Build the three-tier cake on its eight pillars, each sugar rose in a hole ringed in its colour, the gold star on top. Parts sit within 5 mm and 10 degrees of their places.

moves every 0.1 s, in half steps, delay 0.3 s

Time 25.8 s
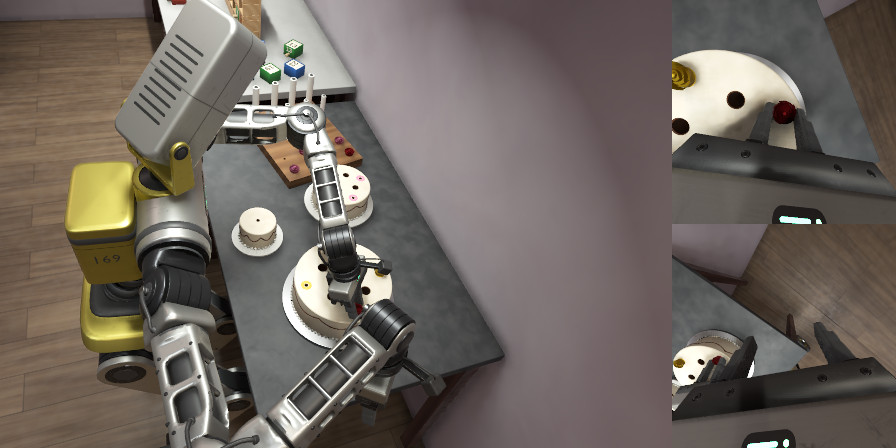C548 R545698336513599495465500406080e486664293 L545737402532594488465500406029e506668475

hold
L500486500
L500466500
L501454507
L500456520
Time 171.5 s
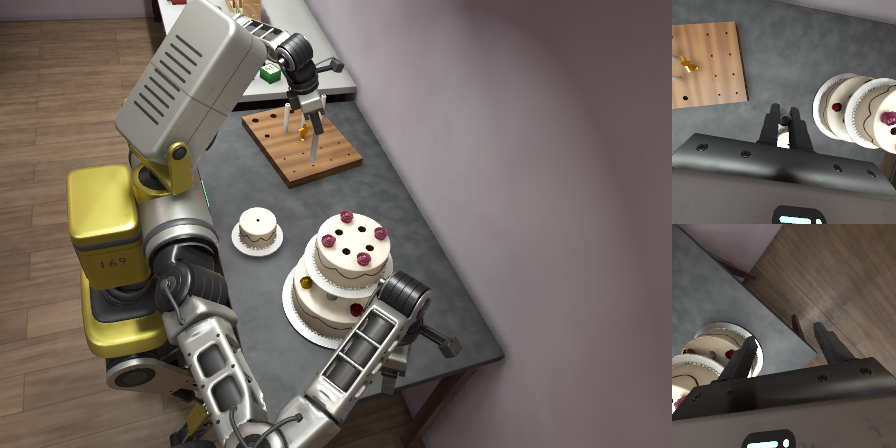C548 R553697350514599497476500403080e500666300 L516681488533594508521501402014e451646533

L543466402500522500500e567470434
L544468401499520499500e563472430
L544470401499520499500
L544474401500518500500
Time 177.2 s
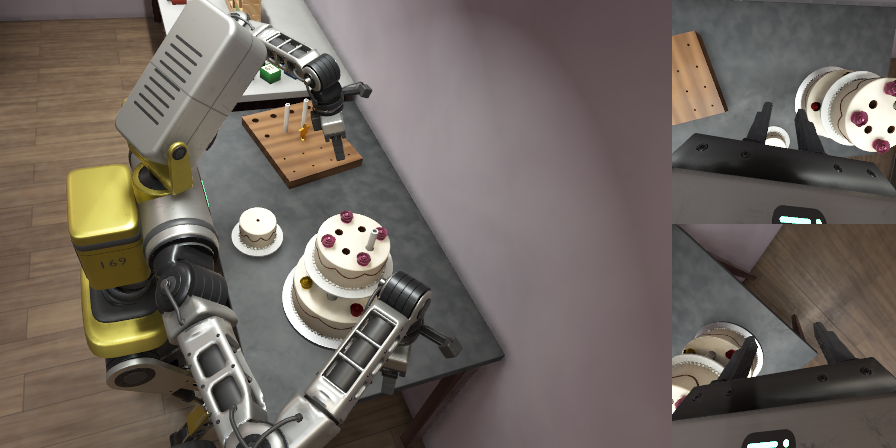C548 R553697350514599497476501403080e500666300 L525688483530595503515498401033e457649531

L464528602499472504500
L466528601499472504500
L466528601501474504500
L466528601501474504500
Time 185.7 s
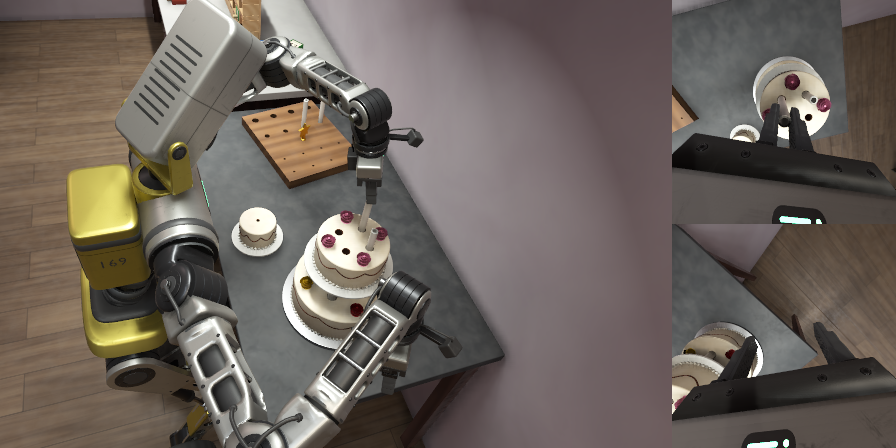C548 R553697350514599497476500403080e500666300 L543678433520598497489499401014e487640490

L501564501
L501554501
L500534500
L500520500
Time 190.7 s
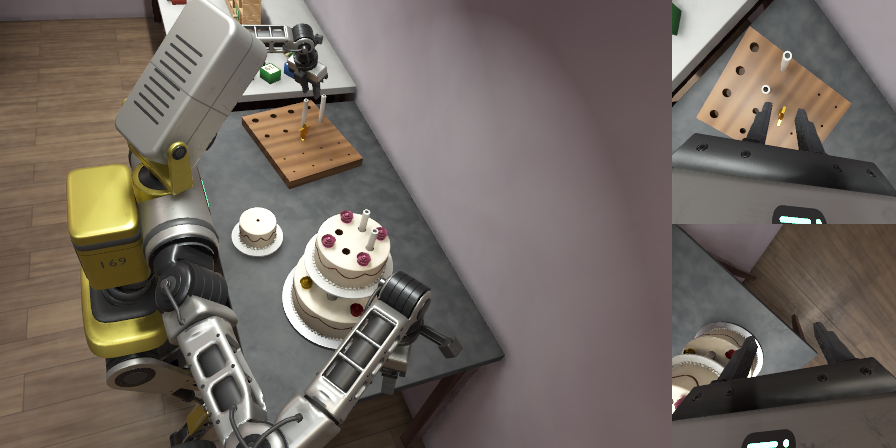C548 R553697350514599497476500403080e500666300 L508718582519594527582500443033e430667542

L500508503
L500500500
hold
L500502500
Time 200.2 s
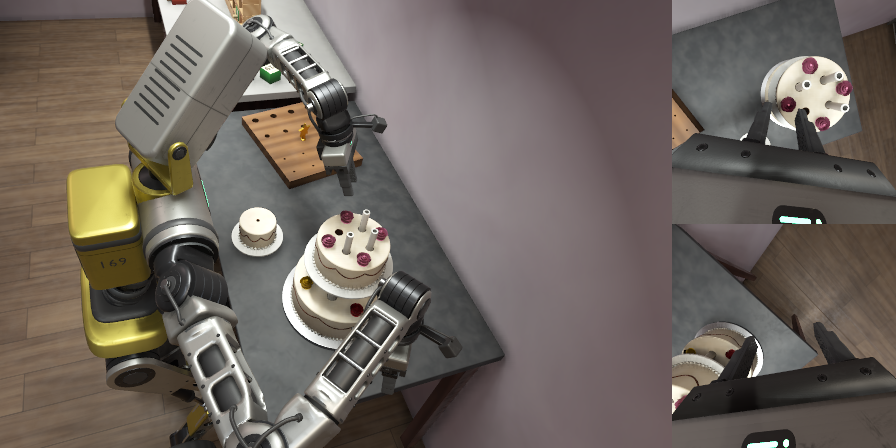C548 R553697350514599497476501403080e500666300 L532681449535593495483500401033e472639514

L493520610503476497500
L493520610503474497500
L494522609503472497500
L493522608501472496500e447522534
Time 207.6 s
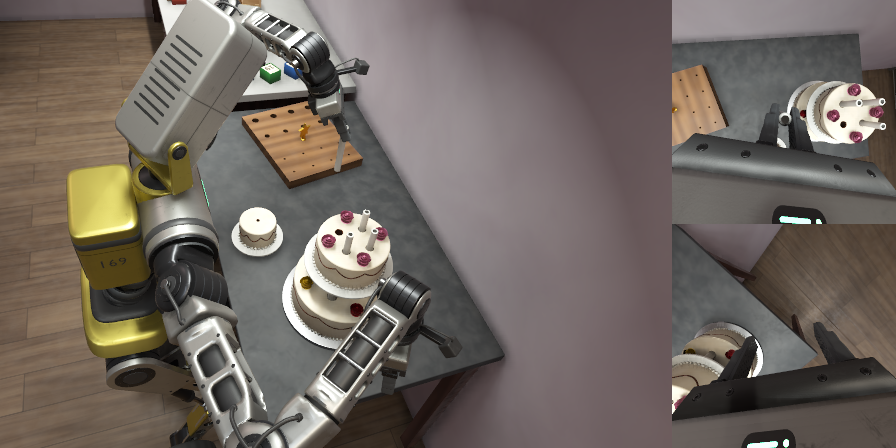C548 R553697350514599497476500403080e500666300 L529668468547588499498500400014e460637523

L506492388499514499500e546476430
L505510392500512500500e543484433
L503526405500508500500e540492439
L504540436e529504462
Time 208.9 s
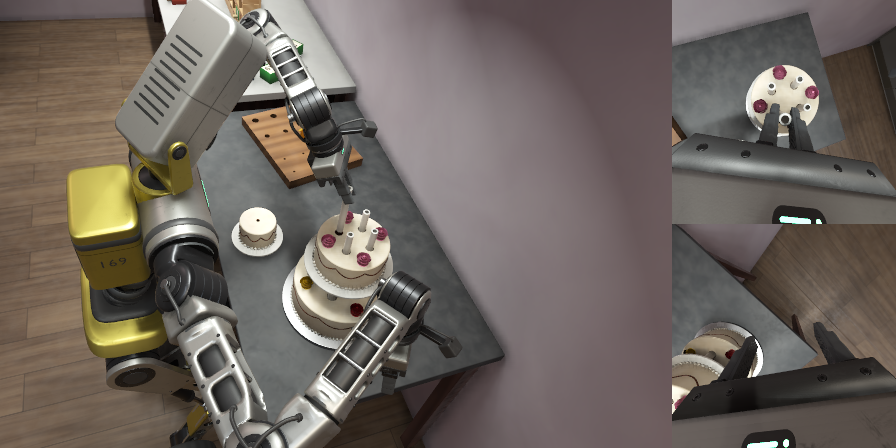C548 R553697350514599497476500403080e500666300 L531674429547588492482500402014e477630499

L500528500
L500544500
L500558500
L500568500
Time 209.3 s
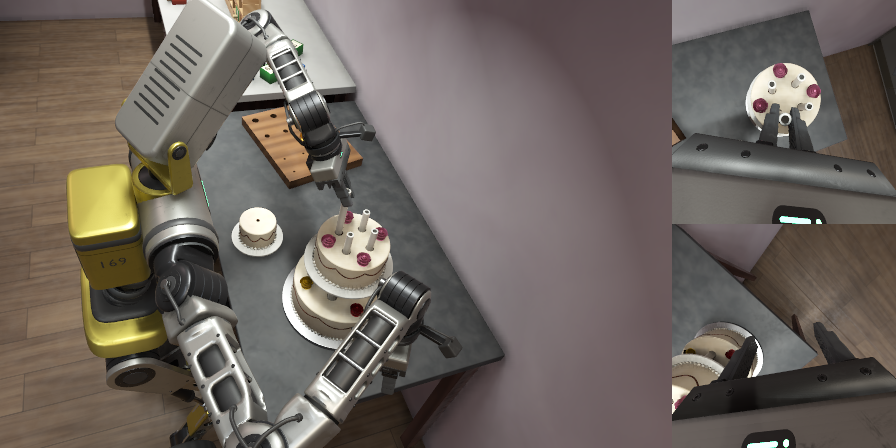C548 R553697350514599497476500403080e500666300 L531677429547588492482500402014e477631500

L500568500
L499562499
L499552499
L500534500
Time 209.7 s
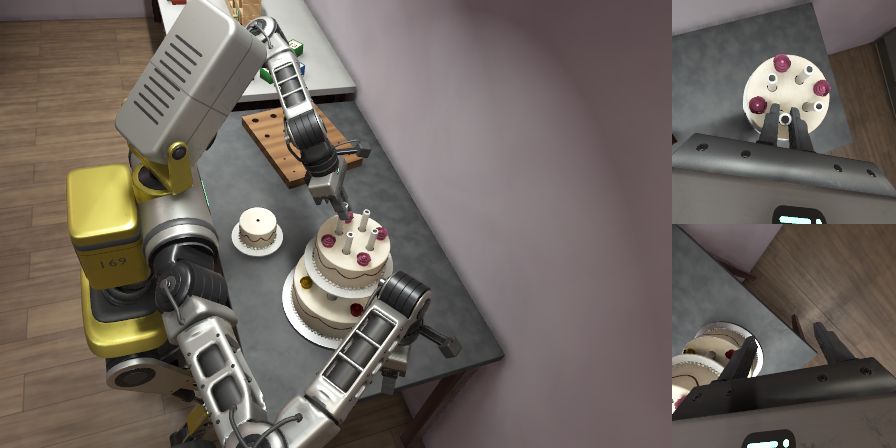C548 R553697350514599497476500403080e500666300 L531690429547588492482500402014e480636501

L499520501
L500510500
L500500500
hold
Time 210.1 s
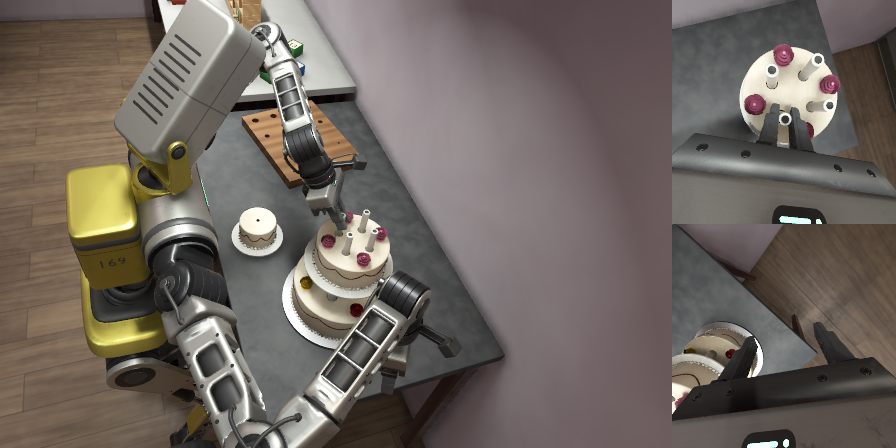C548 R553697350514599497476501403080e500666300 L531694429548588492482500402014e481638501

L499498501500500503500
hold
hold
L499500499500500500515
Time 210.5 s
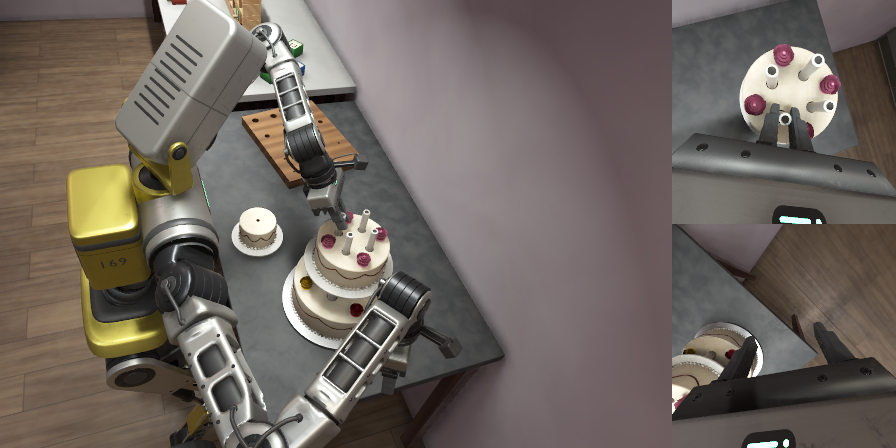C548 R553698350514599497476500403080e500666300 L531694429547588492482500402014e481638501

hold
hold
hold
L500496500
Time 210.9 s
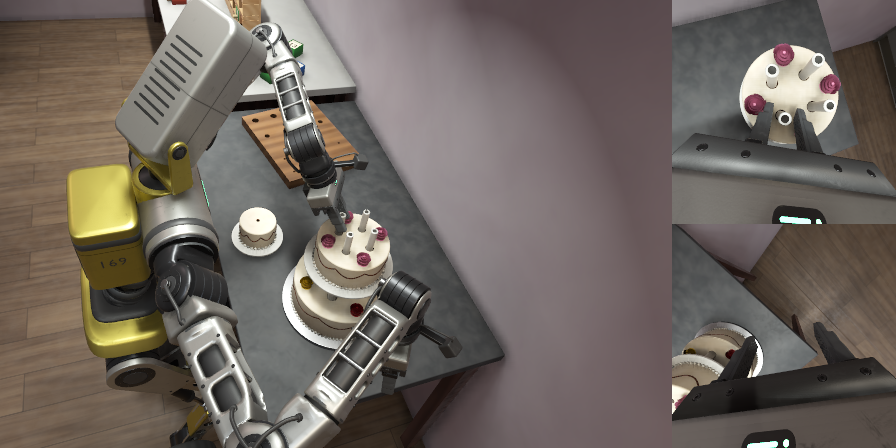C548 R553697350514599497476500403080e500666300 L531694429546588492482500402029e481638501

L500476500e491486497
L501456501e486478497
L500444503499498501500
L497446506497494503500
L490460518494484506500
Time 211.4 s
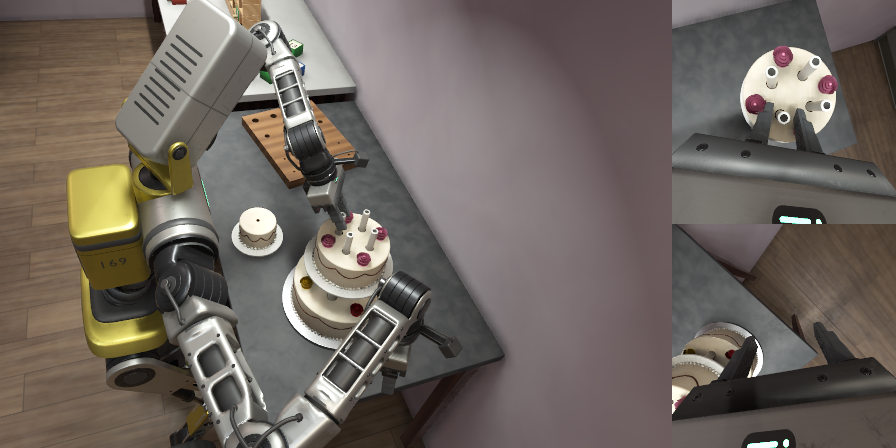C548 R553698350514599497476500403080e500666300 L531689429546588492482500402029e480635501

L482480536492474511540
L475500548489468514540
L472516554489466514522
L472528554489466514500
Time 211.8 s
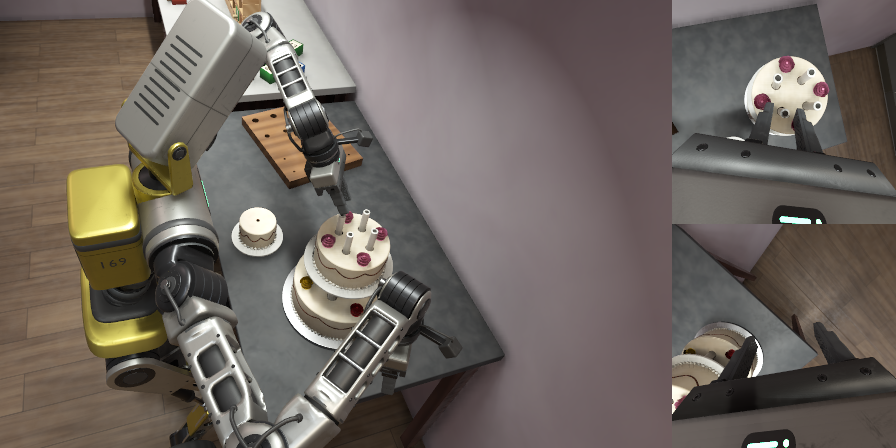C548 R553697350514599497476500403080e500666300 L529681433543590493493495400050e476633503

L472532551486466514500
L472536551486466514500e474514541
L472536551489466514500
L474536550489468514500
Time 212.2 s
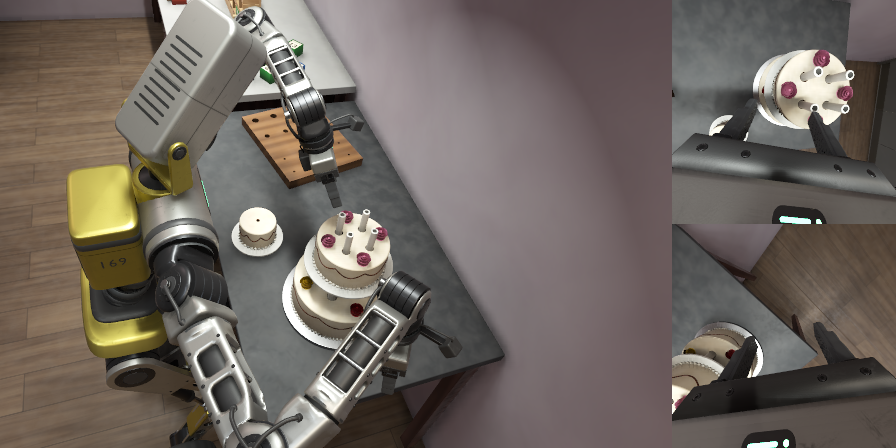C548 R553697350514599497476501403080e500666300 L522687445534594494522485404072e471636512

L475538548487468516500
L475538548487466516500
L474538547489466514500
L472538546489466514500
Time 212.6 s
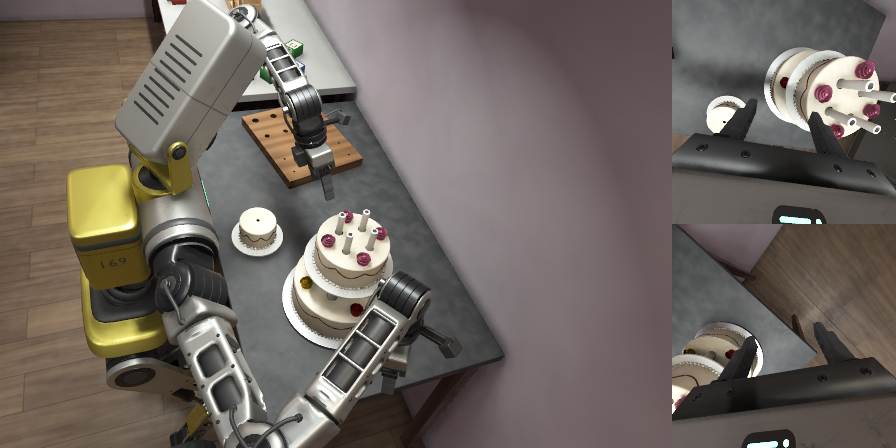C548 R553697350514599497476500403080e500666300 L517693455527596493544481412072e465640521

L474540547489466514500
L475540545489466514500
L475540545487466513500e459524530
L475538545486466514500
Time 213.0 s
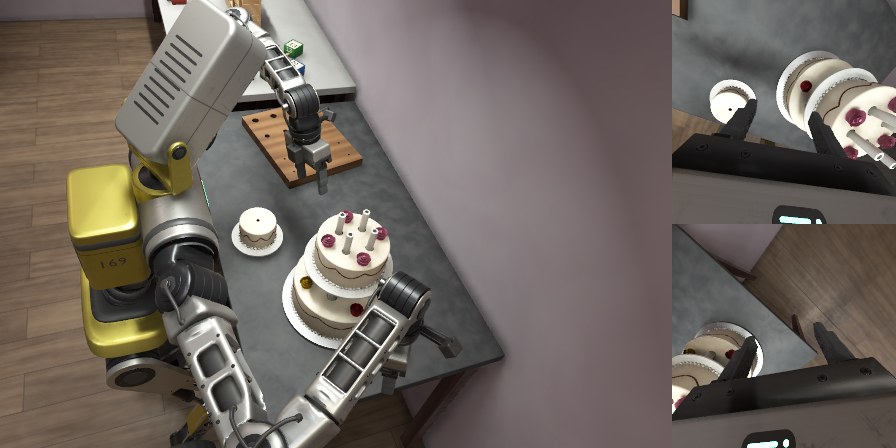C548 R553697350514599497476501403080e500666300 L511702465519598490566480428072e459646529

L475538545487468516500
L475540545489468514500
L475540545489466514500
L476540544489466514500
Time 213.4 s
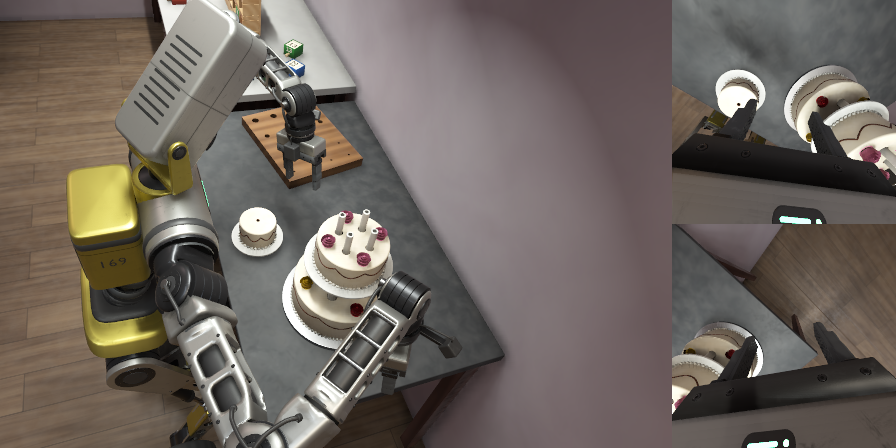C548 R553697350514599497476500403080e500666300 L506710475511598484584482449072e450652535

L476540544489466514500
L478540545489466514500
L476540544487466513500
L478538543487468513500
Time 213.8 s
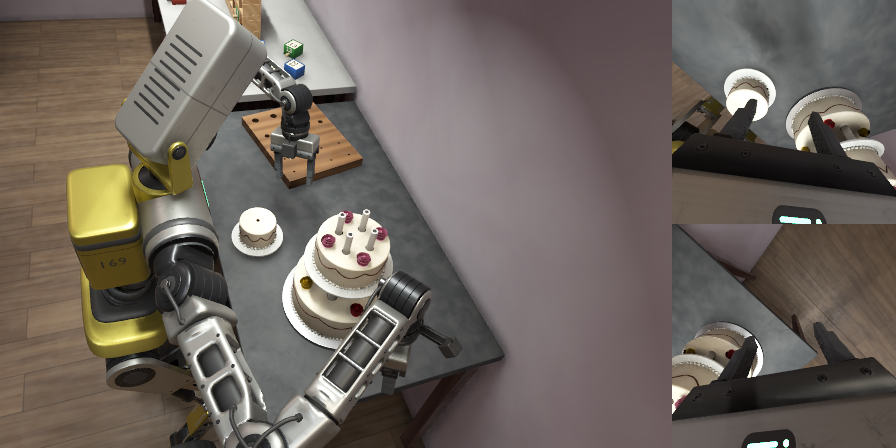C548 R553697350514599497476500403080e500666300 L501719484506597478595488473072e440659540

L479536541489470514500
L482530533492474511500
L487520524493482507500
L493510513497490503500
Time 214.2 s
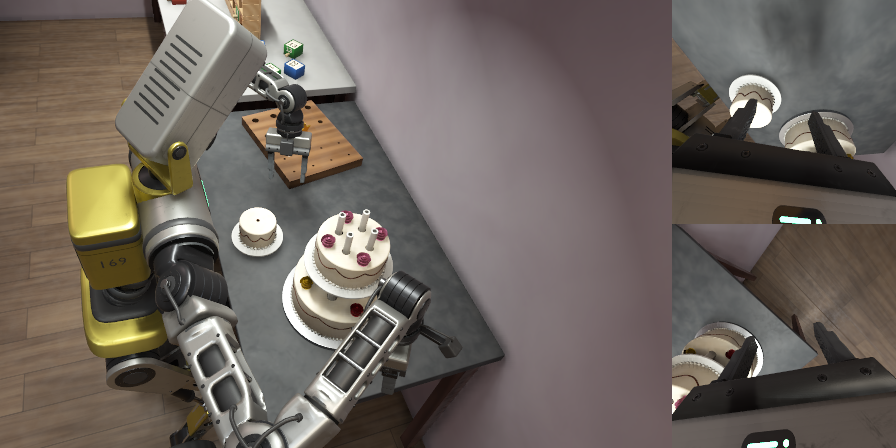C548 R553697350514599497476500403080e500666300 L496727493502595470600497497072e431665542

hold
hold
hold
hold
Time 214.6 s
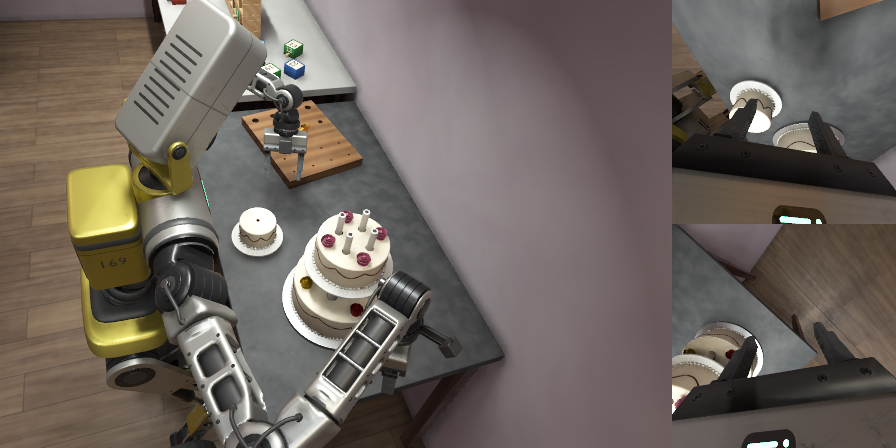C548 R553697350514599497476500403080e500666300 L494730496502595467600500506072e428667542

B499500500
B490500496
B475500489
L497498497500500500500 B462501482
B458501481
B464501484
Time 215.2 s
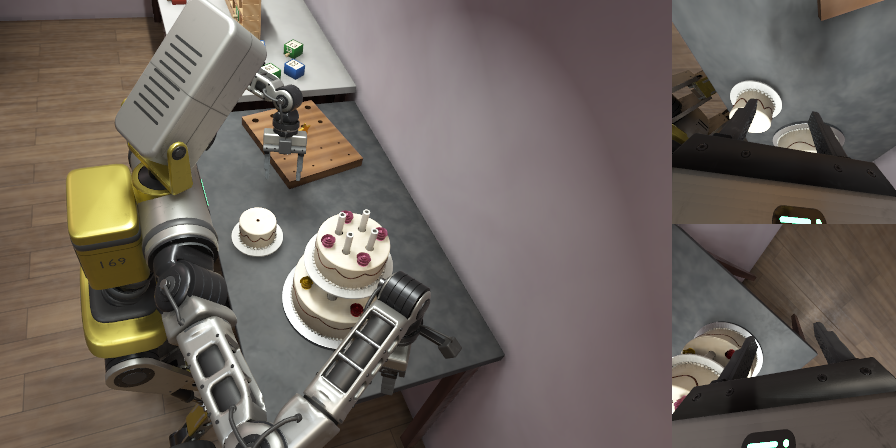C548 R548698347514599497474500403080e495666297 L492730494501595467600500505072e425667541

L501502501 B479500491
hold
hold
hold
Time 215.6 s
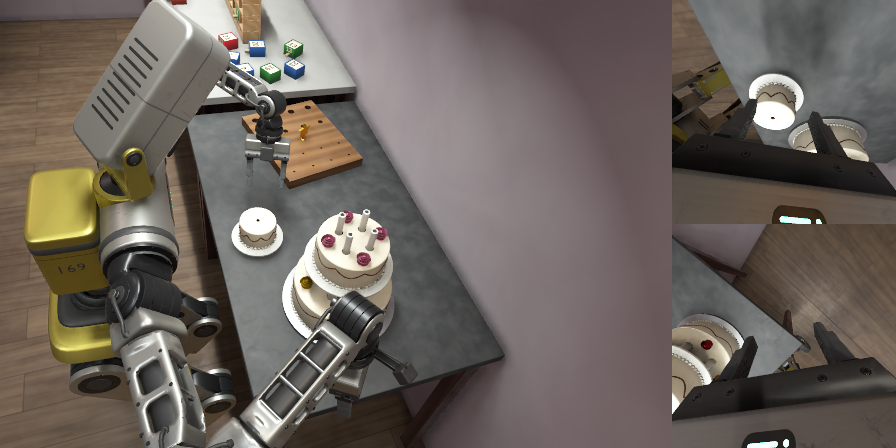C548 R531697337514599496470501405080e475666290 L481729486500595468600500500072e417667536

hold
hold
hold
E498497
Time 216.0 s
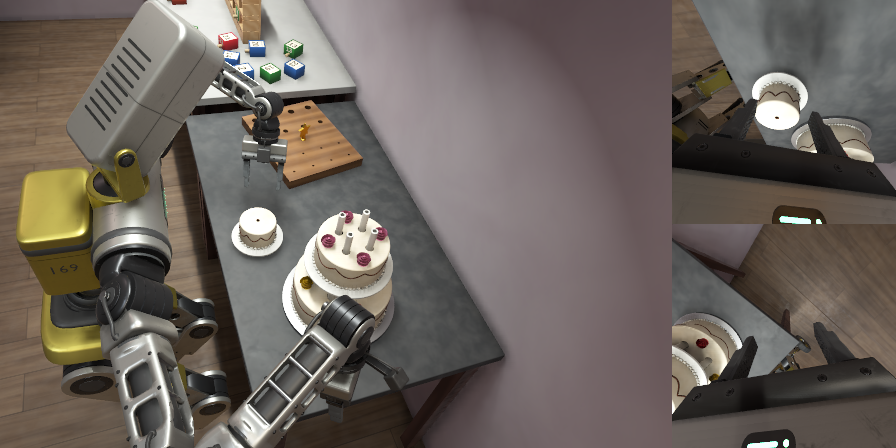C548 R531697337514599496470500405080e476666290 L482730486500595467600500500072e418667536

E484484
E465467
E455457
E463465
hold
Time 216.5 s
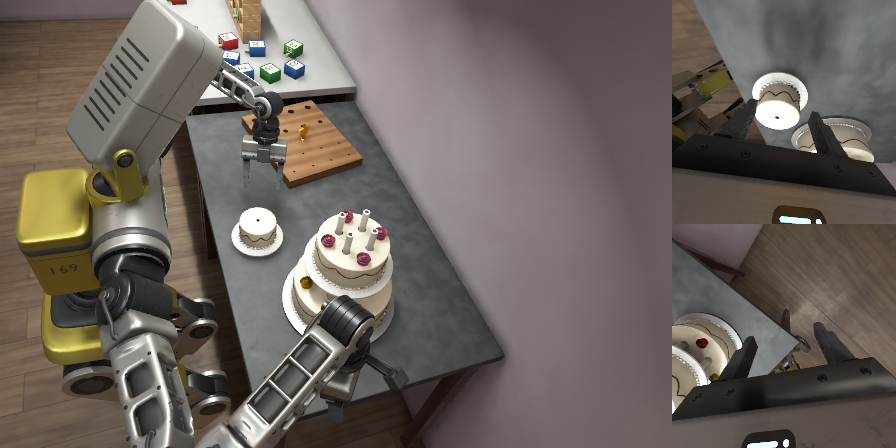C548 R531697337514599496470500405080e476666290 L482730486500595467600500500072e418667536

hold
hold
hold
hold
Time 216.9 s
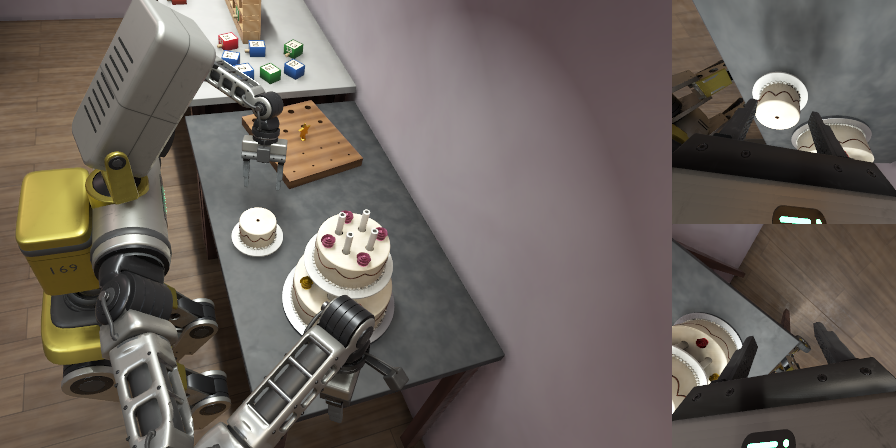C548 R531697337514599496470500405080e476666290 L482730486500595467600500500072e418667536

hold
R489504522500502500492 L499508502
R479510548 L497518501
R468514574503508502500 L497524501
R460518590505514503500 L499522502
R455520599506520506500 L500514500
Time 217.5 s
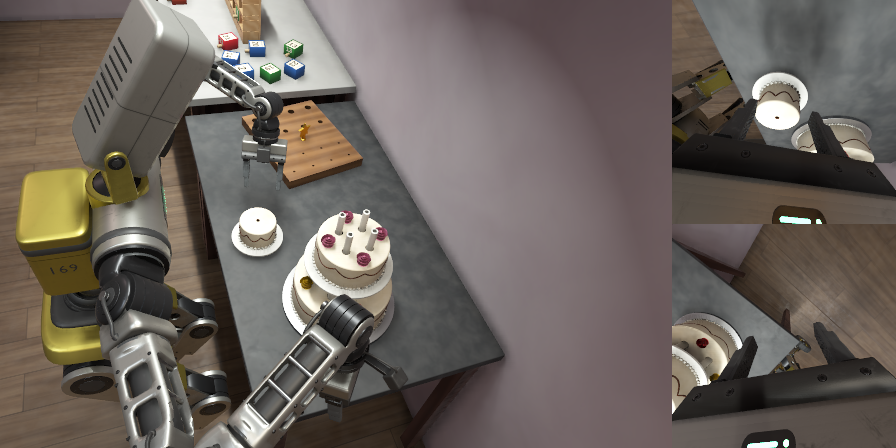C548 R529698341514599496469500405072e477665290 L481731486500595467600500500072e418667536

R451520601509524508500e543460537 L500504500
R453520600512530507500e543460542
R456520597514534508500e543464544
R458520594513536510500e544468547
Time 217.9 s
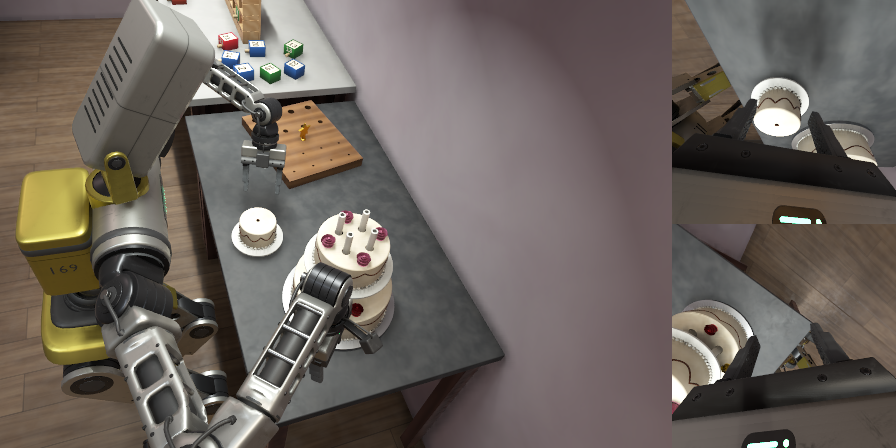C548 R521702359510599498459502409072e486658297 L481735486500595467600500500072e418668536

R461520589513536510500e542472551
R462518584514536508500e538478550
R464518581514536508500e535480551
R465518579514536508500e533482554
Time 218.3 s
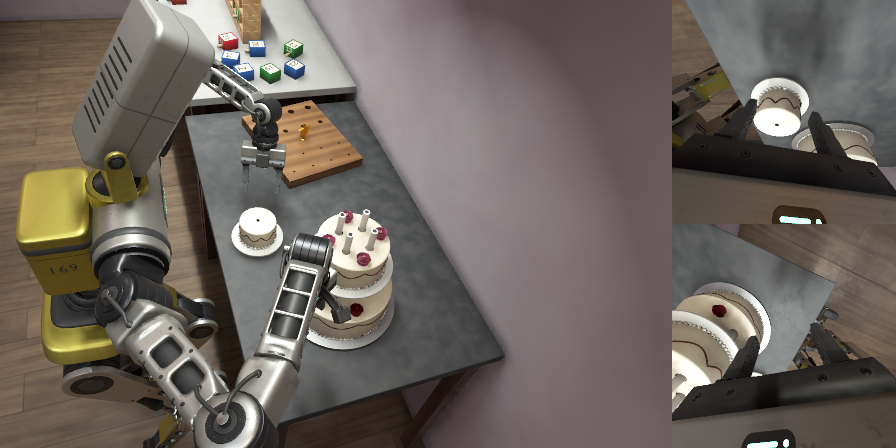C548 R512706379505600504437506422072e495651307 L481734486500595468600500500072e418668536

R466518580513536510500e533482559
R466518580513536510500
R465518582514536508500
R464520584514534508500
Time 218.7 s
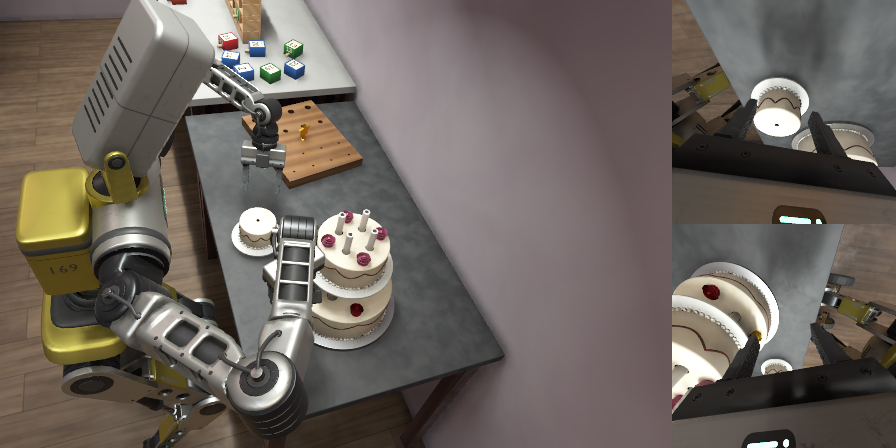C548 R504710396501599512419508442072e502647319 L481734486500595468600500500072e418668536

R463522585514534508500
R463526590513536510500e522488588
R460530595511536509500
R459534597510532506500
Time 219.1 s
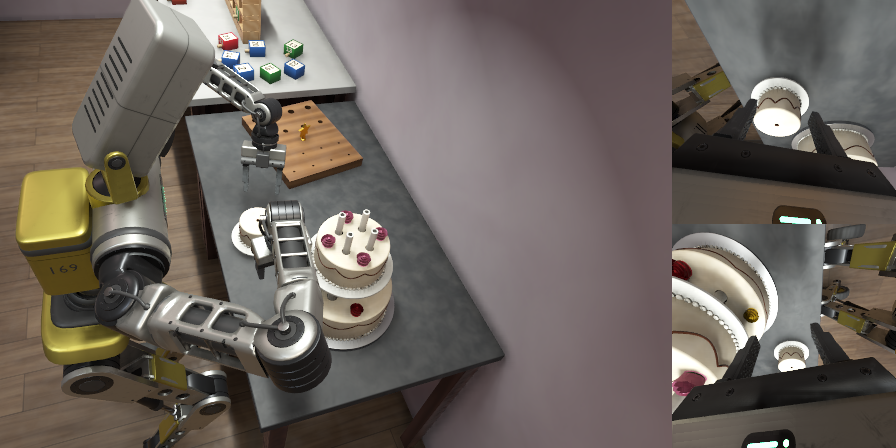C548 R495715416499597522405506468072e509645334 L481734486500595468600500500072e418668536

R458538594510528506500
R461544589509522505500
R467550583507516504500
R477552558505510503500e497524575
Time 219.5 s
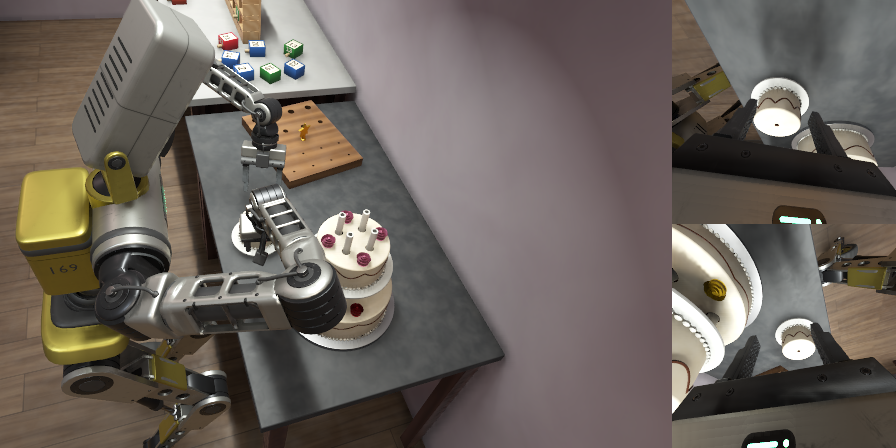C548 R488722433499596529401503489072e512644357 L481734486500595468600500500072e418668536

R488544532
R497526512501502498500
hold
hold
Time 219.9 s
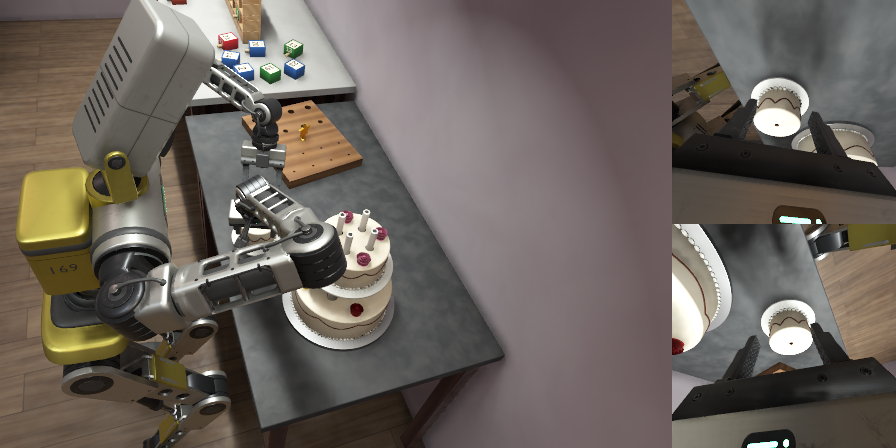C548 R481732448499595532400499500072e512649374 L481734486500595467600500500072e418668536

hold
hold
hold
R503500499
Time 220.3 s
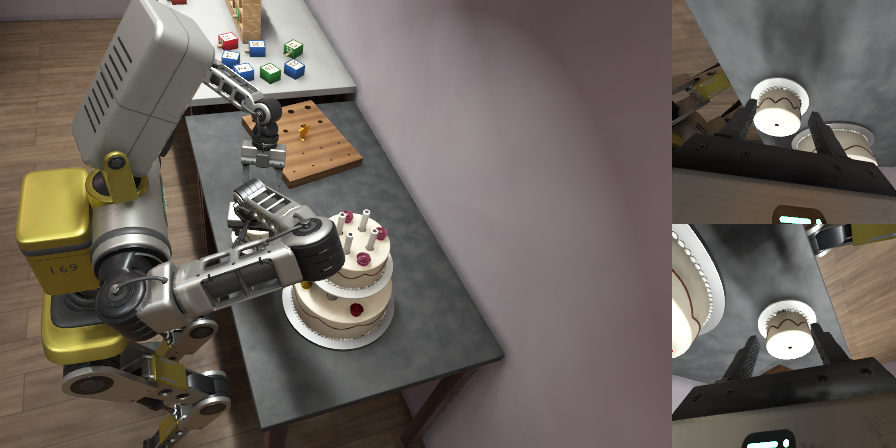C548 R481734449500595533400500500072e512649375 L481734486500595467600500500072e418668536

hold
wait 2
R500520500 L500520500
R499542497 L500542500
R499562497 L502562501
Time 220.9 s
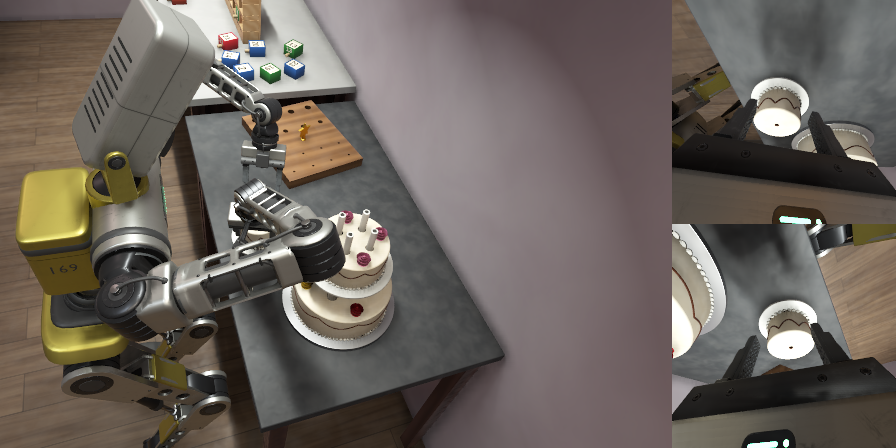C548 R481734449500595533400500500072e512649374 L481734486500595467600500500072e418668536

R500572500 L502572501
R498570499 L500570500
R500560500e502538515 L500558500
R500546500e502528513 L500546500e517508499
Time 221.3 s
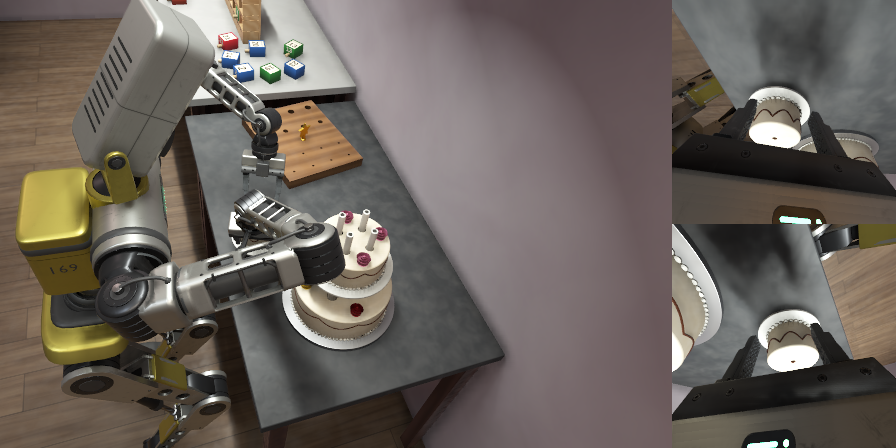C548 R481746449500595532400500500072e513657378 L481746486500595467600500500072e421672536

R500538500e501526510 L500538500
R501532498 L500532500
R500530500 L499528497
R499516509 L501516491
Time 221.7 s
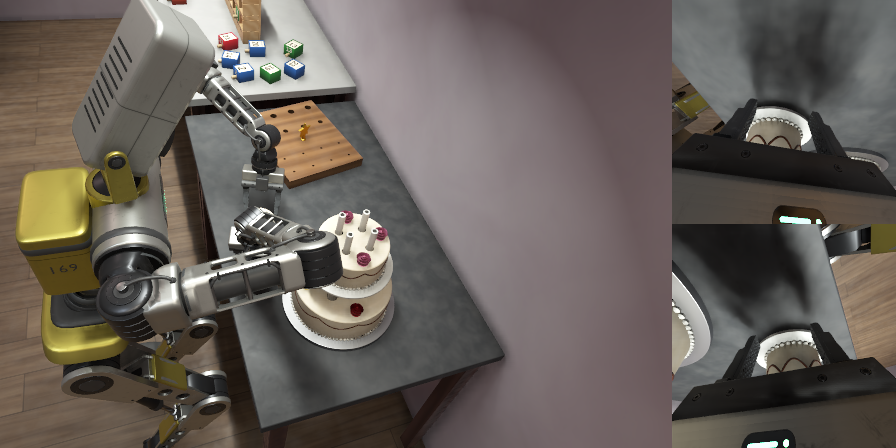C548 R481758448500595532400500500072e514664380 L481758486500595467600500500072e424674536

R500506516 L500506484
R499500521 L500500481
R500500519 L500500481
R499498513 L500498484
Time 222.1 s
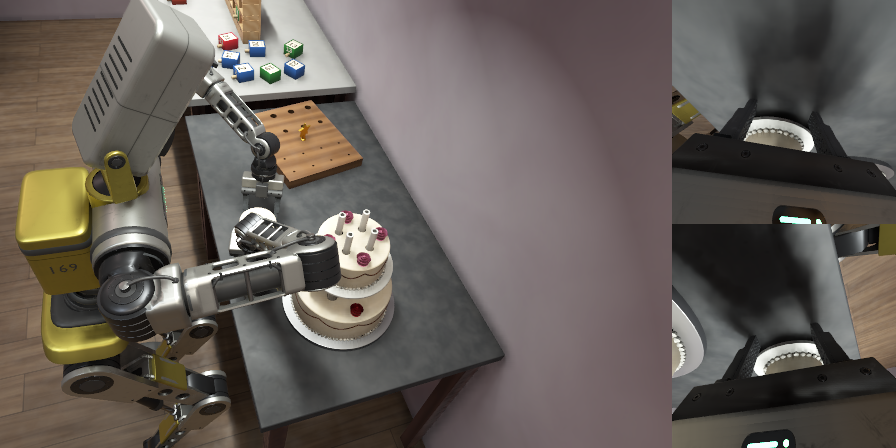C548 R481761450500595533400500500072e513668382 L481761485500595467600500500072e426676535

R499498513502500501495 L499498486497500501494
hold
R500496516504498500500
hold
